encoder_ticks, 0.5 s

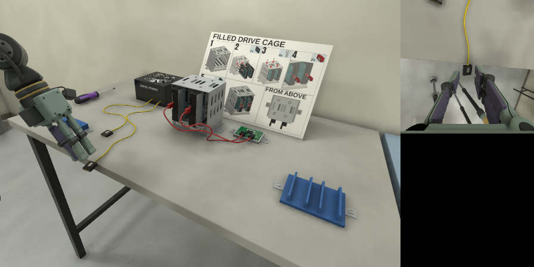R joints -105 83 70 135 -120 -90 141, 495 102 41, 7 -46 -89, 7 -88 46, 33. Torso joints 570. Base. Camera 202 -330 368, 80 32 -51, 40 -92 4
857,2993,2847,3581,681,1019,3651,33,570,0,0,2048

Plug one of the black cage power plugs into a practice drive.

745,2771,2920,3453,559,997,3817,33,572,0,0,2048
